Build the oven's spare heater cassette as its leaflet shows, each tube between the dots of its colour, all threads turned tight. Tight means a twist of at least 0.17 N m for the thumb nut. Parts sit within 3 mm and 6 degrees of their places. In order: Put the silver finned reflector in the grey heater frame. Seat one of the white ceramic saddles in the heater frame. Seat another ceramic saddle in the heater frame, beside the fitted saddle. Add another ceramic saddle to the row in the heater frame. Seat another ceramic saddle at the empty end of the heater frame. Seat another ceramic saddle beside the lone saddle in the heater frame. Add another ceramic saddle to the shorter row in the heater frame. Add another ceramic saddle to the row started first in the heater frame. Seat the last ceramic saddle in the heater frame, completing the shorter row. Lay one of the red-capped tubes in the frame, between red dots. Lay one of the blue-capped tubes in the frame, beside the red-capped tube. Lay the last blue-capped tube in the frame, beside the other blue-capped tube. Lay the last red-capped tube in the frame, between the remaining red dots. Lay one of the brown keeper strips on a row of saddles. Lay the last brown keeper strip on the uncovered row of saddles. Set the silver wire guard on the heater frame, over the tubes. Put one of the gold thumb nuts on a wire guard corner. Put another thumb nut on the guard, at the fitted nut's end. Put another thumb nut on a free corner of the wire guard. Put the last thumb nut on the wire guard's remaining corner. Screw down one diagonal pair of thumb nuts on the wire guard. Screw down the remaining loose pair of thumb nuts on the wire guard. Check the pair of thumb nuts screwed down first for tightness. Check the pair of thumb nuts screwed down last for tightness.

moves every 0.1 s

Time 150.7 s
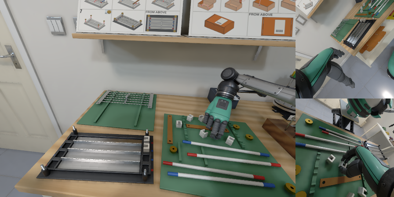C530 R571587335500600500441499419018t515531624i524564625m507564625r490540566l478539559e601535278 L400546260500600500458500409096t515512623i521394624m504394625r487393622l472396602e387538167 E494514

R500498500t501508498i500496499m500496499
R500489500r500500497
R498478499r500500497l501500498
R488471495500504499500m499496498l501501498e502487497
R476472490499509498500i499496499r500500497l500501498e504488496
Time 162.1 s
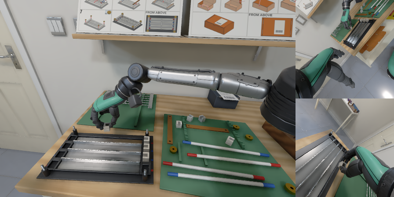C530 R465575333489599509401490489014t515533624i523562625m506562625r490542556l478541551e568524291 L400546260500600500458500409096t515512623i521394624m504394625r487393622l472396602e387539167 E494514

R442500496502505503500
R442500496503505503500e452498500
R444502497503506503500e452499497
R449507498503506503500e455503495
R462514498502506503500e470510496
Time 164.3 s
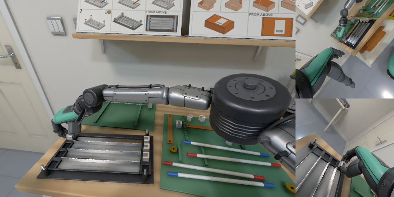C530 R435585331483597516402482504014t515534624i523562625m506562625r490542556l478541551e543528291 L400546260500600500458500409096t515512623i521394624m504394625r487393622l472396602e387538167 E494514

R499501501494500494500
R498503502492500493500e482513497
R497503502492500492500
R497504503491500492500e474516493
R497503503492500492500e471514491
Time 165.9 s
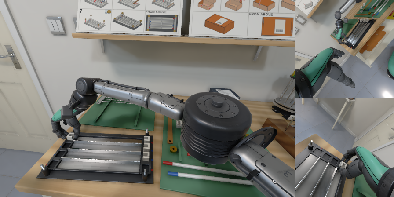C530 R434587332497600500400497506024t515527624i523566625m506566626r490541565l478539559e529536288 L400546260500600500458500409096t515512623i521394624m504394625r487393622l472396602e387538167 E494514

hold
R501498500
R501487500r500499501
R503476501500501500500l501500500
R516472503500507500500
R532476506500514500500t500499500
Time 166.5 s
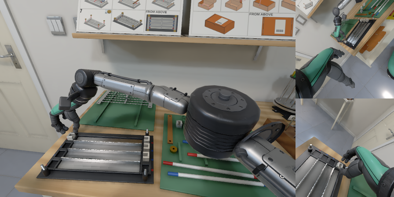C530 R436580332497600500400497509024t515528624i523566625m506566626r490540566l479539560e533532289 L400546260500600500458500409096t515512623i521394624m504394625r487393622l472396602e387538167 E494514

R547485510500520500500
R554494511500523500500
R557500511499525500500e556474499
R557501510499525500500i500501500m500501500
R557500511499525499500
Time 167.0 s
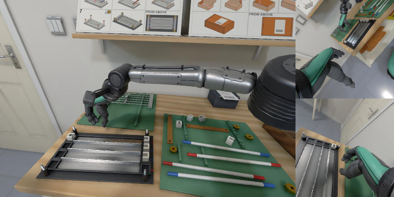C530 R463576338497600501412497548025t515527624i523566625m506567626r490540566l479539560e562519291 L400546260500600500458500409096t515512623i521394624m504394625r487393622l472396602e387539167 E494514

R557500511499525499500e540480489
R557500512499525499500e536479485
R557500511499525499500
R557501511499526499500
R557499512499526500500t500499500i500501500
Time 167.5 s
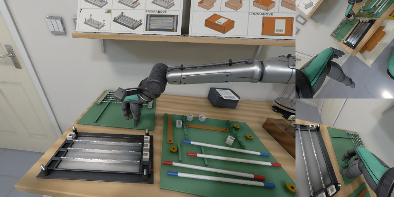C530 R492576343498600501442498581026t515527624i523567625m506567626r490540566l479539560e581510283 L400546260500600500458500409096t515512623i521394624m504394625r487393622l472396602e387538167 E494514

R557499512499525500500e528493484
R558499512500525499500e525494484
R557499512500525499500e524496484
R557500511499525499500m500501500
R556500512499525499500e524509488
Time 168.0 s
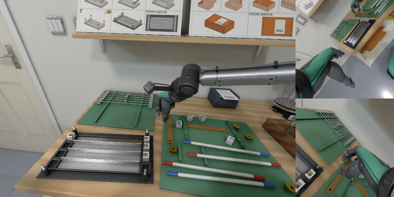C530 R522576348497600501483499598027t514526624i523568625m506567626r490540566l479539560e595509275 L400546260500600500458500409096t515512623i521394624m504394625r487393622l472396602e387538167 E494514

R553502511499524499500
R538509508500519499500
R521515505500514499500
R507512502500508499500
R502505501
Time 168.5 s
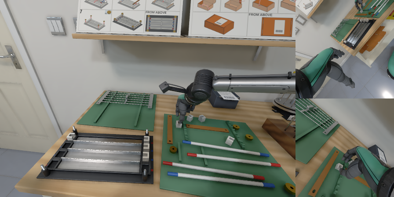C530 R539581352498600501513500599027t514526624i523568625m506568626r490540566l479539560e601513273 L400546260500600500458500409096t515512623i521394624m504394625r487393622l472396602e387539167 E494514

R500500500
hold
hold
hold
R499504499500499499500
R498509498e499507504
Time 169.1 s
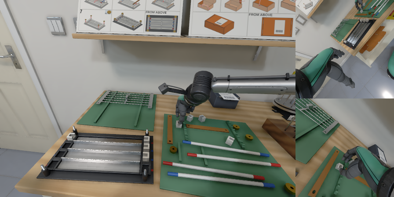C530 R539581352499600501513499599027t514526624i523568625m506568626r490540566l479539560e601513273 L400546260500600500458500409096t515512623i521394624m504394625r487393622l472396602e387539167 E494514

R498514498500499499500e501513505
R499514499t501503500i500498500m500496500
R500509500t501505500i500496500m500494500
R500503500i500496500
Rt500504500i500496500m500495499
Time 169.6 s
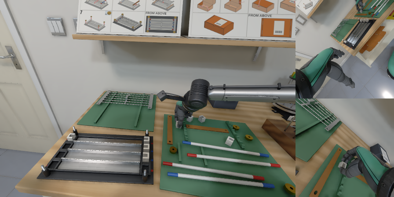C530 R539587352500600501512499599018t515530624i523564625m506563626r490540566l479539560e601518275 L400546260500600500458500409096t515512623i521394624m504394625r487393622l472396602e387539167 E494514

Rt500504500i500496500
Rt500503499i500499500m500497499r500500499
Rt500507498i500497499m500496499r500500497l500500497
Rt500507498
R500498500t500508498i499496499m500495499r500500497
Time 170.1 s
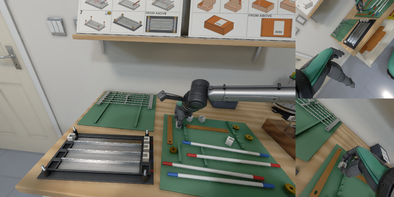C530 R539587352500600501512499599014t515532624i524562625m507561625r490540564l479540557e601518275 L400546260500600500458500409096t515512623i521394624m504394625r487393622l472396602e387539167 E494514

R500488500r500500497l501500498
R498477499500499500500m499495498r500500497l501501498
R487472496501494500500r500500497l501501498
R474474491501489500500i500497499r500500497l500500498
R460483488502483500500e488491505
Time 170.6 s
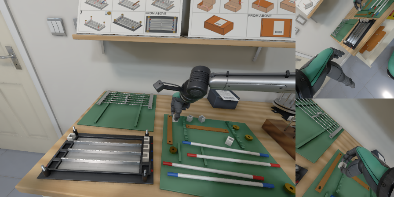C530 R531576350500600502502498600013t515532624i523562625m506560625r490540560l479540554e600515274 L400546260500600500458500409096t515512623i521394624m504394625r487393622l472396602e387539167 E494514

R451494485503479500500r500501497l500500498e485493508
R447500484504477500500e482497511
R446500484504477500500e481499512
R447501484503477500500r499501499l500501498e480499512
R447499484503477500500e478499512
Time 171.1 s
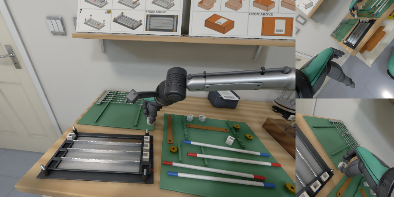C530 R504575342499600508462492592013t515532624i523562625m506560625r490541557l479541552e591512279 L400546260500600500458500409096t515512623i521394624m504394625r487393622l472396602e387539167 E494514

R447499484503477500500e476499512
R447500484503477500500r500501499l500501499e474500512
R447499485503477501500e474503512
R447500485504477501500e470504512
R447500485504477501500e469505511
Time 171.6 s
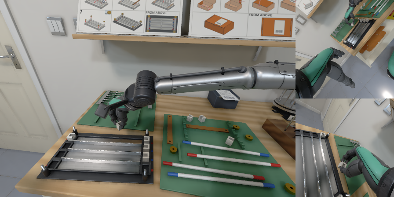C530 R476575335495599513428487568013t515532624i523562625m506560625r490542556l478542551e577513286 L400546260500600500458500409096t515512623i521394624m504394625r487393622l472396602e387539167 E494514

R447500484503477500500e467506511
R447500484503477500500e465510510
R447498485504477501500e464510508
R448500484503477501500
R448499485503477501500
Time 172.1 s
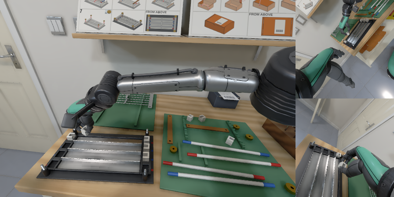C530 R448575327489598515407485533013t515532624i523561625m506560625r490542556l478542551e559517290 L400546260500600500458500409096t515512623i521394624m504394625r487393622l472396602e387538167 E494514

R452505486503477500500
R458510488504478500500
R474516492503483500500
R489518497503490500500e491516500
R499514500502495500500e498508500
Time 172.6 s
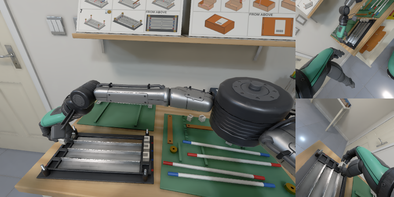C530 R433581323486598517401485504013t515532624i523561625m506560625r490542556l478542551e544530292 L400546260500600500458500409096t515512623i521394624m504394625r487393622l472396602e387539167 E494514

R501506500
R500502500500499501500
hold
hold
hold
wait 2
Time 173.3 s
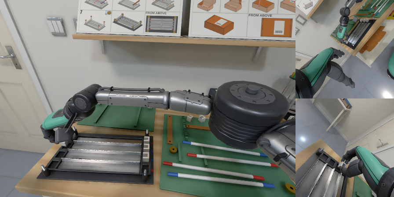C530 R433583323485597517401484503013t515532624i523561625m506560625r490542556l478542551e544532292 L400546260500600500458500409096t515512623i521394624m504394625r487393622l472396602e387539167 E494514

R501501499500498499500
R502503499500495499500
R501504499
R501504500
R502502498
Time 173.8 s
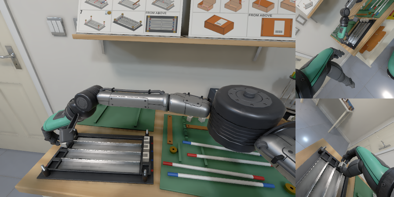C530 R433584323485597516401485498013t515532624i523561625m506560625r490542556l478542551e544534292 L400546260500600500458500409096t515512623i521394624m504394625r487393622l472396602e387539167 E494514

R504502497500500499500
R502501498497500497500
R499502501494500494500
R497503502492500492500
R497504503492500492500e478511496
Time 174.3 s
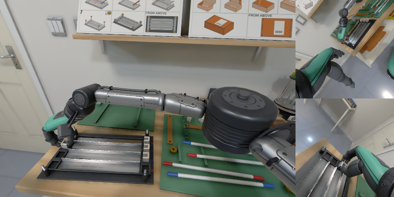C530 R434586323491599509400492499013t515533624i523562625m506560625r490542556l478542551e540535292 L400546260500600500458500409096t515512623i521394624m504394625r487393622l472396602e387539167 E494514

R497503503491500492500
R498504503492500492500
R499502502
R500501500500500500500t501506499m500496499r500501500
Rt500502500i500499500m500499500
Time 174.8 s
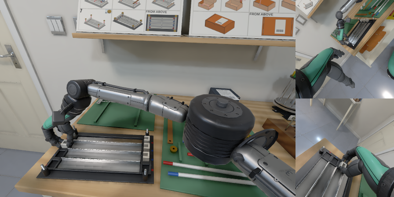C530 R433587323501600499400501499013t515533624i523562625m506560625r490542556l478542551e532537289 L400546260500600500458500409096t515512623i521394624m504394625r487393622l472396602e387538167 E494514

Rt500499500i500501500m500501500r500499500
Ri500502500m500501500r500499500
Rt500498500i500502500m500502500
Rt500497500i500503500m500502500
Rt500497500i500502500m500503500
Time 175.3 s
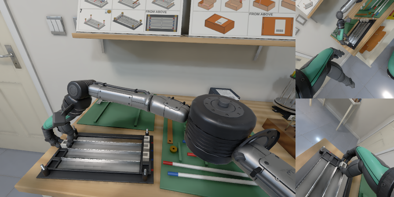C530 R433587323500600500400500499018t515531624i524564625m506563626r490541556l478542551e532537289 L400546260500600500458500409096t515512623i521394624m504394625r487393622l472396602e387538167 E494514

Rt500497500i500501500
Rm500503500r500499504l500499501
Rl501498505
Ri500501500r500499507l501497505
Rl501498506
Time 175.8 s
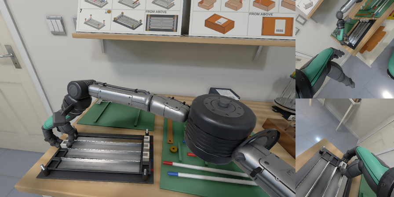C530 R433587323500600500400500499023t514528624i524565625m506566626r490540560l479540553e532537289 L400546260500600500458500409096t515512623i521394624m504394625r487393622l472396602e387538167 E494514

Rr500500504
Rl500500503
Rr500500502
R500498499r500500502l500500502
R500488500
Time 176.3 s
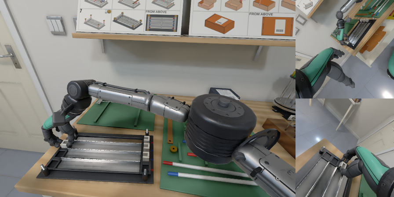C530 R433586323500600500400500499024t514528624i524566625m506567626r490540566l479539559e532537289 L400546260500600500458500409096t515512623i521394624m504394625r487393622l472396602e387538167 E494514

R503477501500501500500
R515473504500508500500
R530476509500517500500t501499500
R545485514500526500500e552473508
R553495516500531500500i500501500m500501500e557471503
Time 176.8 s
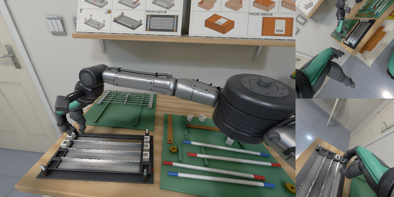C530 R447576327500600500404500526025t515527624i524566625m506567626r490540566l479539560e546529292 L400546260500600500458500409096t515512623i521394624m504394625r487393622l472396602e387539167 E494514

R556500516500533500500t500499500e554472498
R555500516499533500500e547476494
R554500516499533500500e541478491
R555500517499533499500t500499500e535482490
R555500516499533499500e532486490
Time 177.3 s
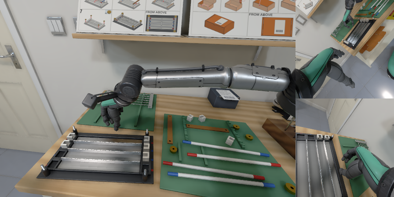C530 R476576335499600500434500575026t515526624i524567625m506568626r490540566l479539560e570517289 L400546260500600500458500409096t515512623i521394624m504394625r487393622l472396602e387539167 E494514

R555499517500533500500i500501500m500501500e530487488
R555500517500533499500e525490489
R555500517500533499500e522491489
R555500517499532499500e520494490
R555499517500532499500e517496491
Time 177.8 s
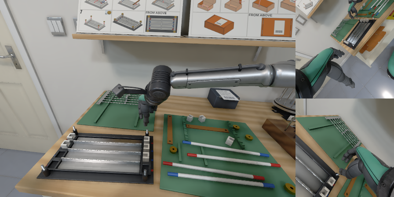C530 R504576344498600500485500599028t515526624i524568625m506568626r490540566l479539560e584512283 L400546260500600500458500409096t515512623i521394624m504394625r487393622l472396602e387539167 E494514

R555499517500532499500e515498492
R555501517499532499500e514500493
R555499518499532500500e511499494
R555499517499532499500e510501495
R555500516500532499500e507502497
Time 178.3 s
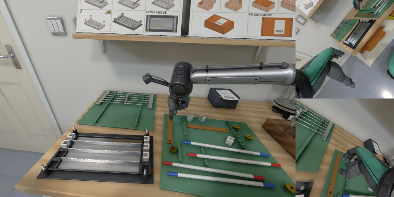C530 R533576352498600500541501591028t515526624i524568625m506568626r490540566l479539560e591511279 L400546260500600500458500409096t515512623i521394624m504394625r487393622l472396602e387538168 E494514

R555500517500532499500e505502498
R555499518499532499500e503502499
R555500517499532500500e501504501
R554500516500531500500e498505504
R551501515500530499500e497507505
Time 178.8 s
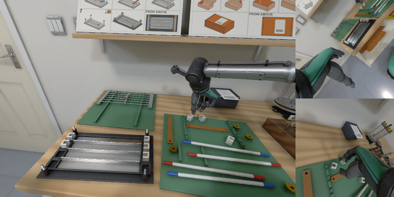C530 R561576360498600500583502555028t515526624i524568625m506568626r490540566l479539560e593513278 L400546260500600500458500409096t515512623i521394624m504394625r487393622l472396602e387539167 E494514

R535508511500523499500e494508507
R518516505500515499500e493508507
R506514502500507500500e495505505
R502505501500503500500
hold
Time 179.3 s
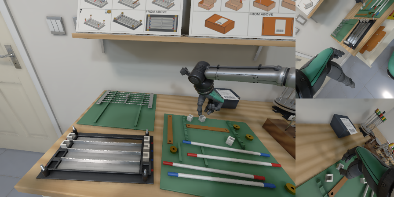C530 R569581362498600500593502537028t515526624i524568625m506568626r490540566l479539560e591516281 L400546260500600500458500409096t515512623i521394624m504394625r487393622l472396602e387539167 E494514

hold
hold
hold
R499504500500500498500
R499509499
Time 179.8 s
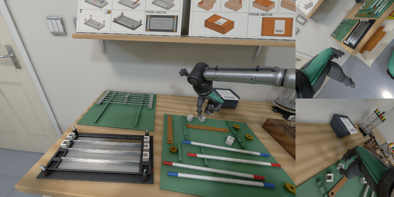C530 R569582362500600500593500537028t515526624i524568625m506568626r490540566l479539560e590516281 L400546260500600500458500409096t515512623i521394624m504394625r487393622l472396602e387539167 E494514

R500514499500500498500
R501514499t500503500i500498500m500496499
R500509499t500505500i500496500m500494499
R500503500i500496500
Rt500504500i500496500m500496500
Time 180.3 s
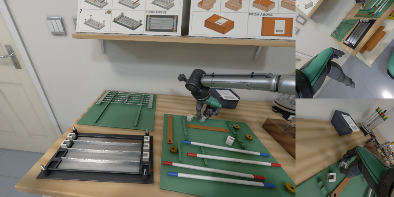C530 R569587362501600500593499537019t515530624i524565625m506563625r490540566l479539560e590518282 L400546260500600500458500409096t515512623i521394624m504394625r487393622l472396602e387539167 E494514

Rt500504500i500496500m500497500
Rt500501500i500499500m501500500
Rt500505498i500498499m500498499r500500498l500500498
Rt500508498i499497499m500497499r500500497l501500497
R500498500
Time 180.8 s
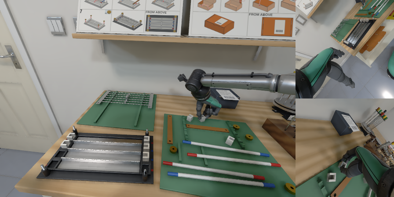C530 R569587362501600500593499537015t515533624i524563625m506562625r490540564l479539558e590518282 L400546260500600500458500409096t515512623i521394624m504394625r487393622l472396602e387539167 E494514

R500488500i499496499m500496499r500500497l501501497
R498477499500499500500i500496499r500500497
R488471495501493500500t501507498m500495498l500500498
R475474489501485500500i500496499r500500497l500500498e505486492
R461483485502478500500l500500498e506487491
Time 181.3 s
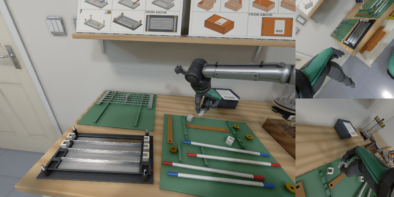C530 R562576359501600502587498550013t515533624i524562625m507561625r491540560l479539554e591514280 L400546260500600500458500409096t515512623i521394624m504394625r487393622l472396602e387539167 E494514

R452493482502473500500e505491493
R448499480502470500500r500501497l500501498e503493495
R448500480502469500500e502494496
R448500480502469500500e500496498
R448500480502470501500e498498500
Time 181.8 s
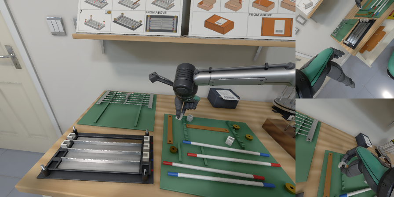C530 R538575351500600506554495584013t515533624i524562625m507561625r491541557l479541552e592510278 L400546260500600500458500409096t515512623i521394624m504394625r487393622l472396602e387539168 E494514

R448500481502470501500r499501499l500501499e497498501
R448500481502469501500e495498502
R449500480502469500500e493500504
R448500480502470500500e491502506
R448500481503470501500e488500506
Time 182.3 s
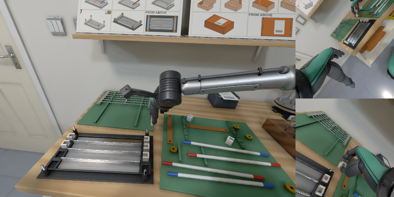C530 R508575340496600509497491600013t515533624i524562625m507561625r490542556l478541551e589510279 L400546260500600500458500409096t515512623i521394624m504394625r487393622l472396602e387539167 E494514

R448500481503470500500e486500507
R448500481503471499500e482499508
R448499481503472499500e479500509
R448500480504472499500e477501509
R448500481504472499500e475502509
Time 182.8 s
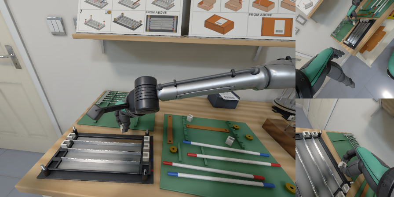C530 R480575331493599512448486584013t515533624i524562625m507561625r490542556l478541551e579509284 L400546260500600500458500409096t515512623i521394624m504394625r487393622l472396602e387538167 E494514

R448500481504472499500e473503509
R448500481504471498500e471505509
R448500481504471498500e467505508
R447500481504472499500e464506507
R447500482503472499500
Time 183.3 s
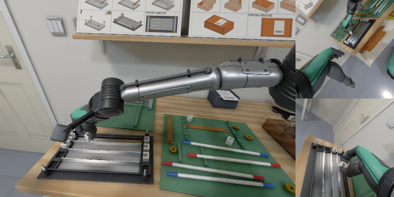C530 R453575321490598515413484547013t515533624i524562625m507561625r490542556l478541551e562512288 L400546260500600500458500409096t515512623i521394624m504394625r487393622l472396602e387539168 E494514

R448500482503472499500
R452505483504472498500
R459510485504474499500
R474516491503481499500
R490519497502489500500
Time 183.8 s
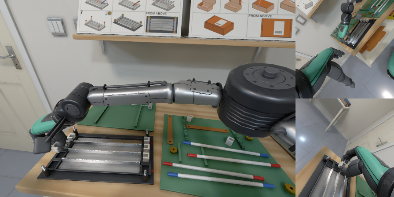C530 R433580315487598516401486506013t515533624i524562625m507561625r490542556l478541551e546524291 L400547260500600500458500409096t515512623i521394624m504394625r487393622l472396602e387539167 E494514

R499514500501495500500
R501507500500498500500
R500501500
hold
hold
R500500500
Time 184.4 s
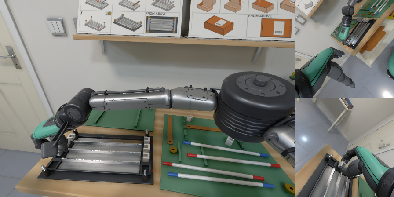C530 R433583315486598516401486503013t515533624i524562625m507561625r490542556l478541551e545527292 L400546261500600500458500409096t515512623i521394624m504394625r487393622l472396602e387539167 E494514

hold
hold
R500501500501498501500
R500503500501496502500
R500504500e501503501
R501504501
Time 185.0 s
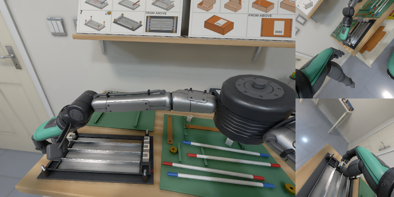C530 R433584315484597517401484500013t515533624i524562625m507561625r490542556l478541551e546529292 L400546260500600500458500409096t515512623i521394624m504394625r487393622l472396602e387538167 E494514

R502502498
R503501497
R502501498497500497500
R500503501494500494500
R497503502492500492500
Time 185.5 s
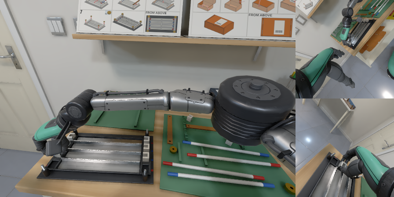C530 R433586314489599511401489500013t515533624i524562625m507561625r490542556l478541551e544529292 L400546260500600500458500409096t515512623i521394624m504394625r487393622l472396602e387539167 E494514

R497503502492500492500
R497503503492499492500e481515497
R497503503492499492500
R498503502495500496500
R499501500500500500500m499496499r500501500e499506500
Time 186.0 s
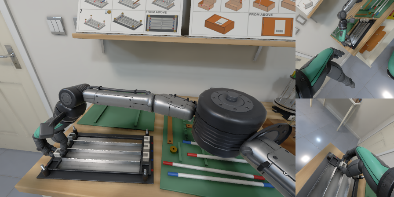C530 R433587315500600499400500500013t515533624i524562625m507561625r490542556l478541551e536535290 L400546260500600500458500409096t515512623i521394624m504394625r487393622l472396602e387539167 E494514

Rt500504499i500499500m500499500r500500501l500499501
Rt500499500i500502500m500503500r500499506l501499503
Rt500495500i500504500m500505500l501498507
Rt500494500i500504500m500505500
Rt500494500r500500502
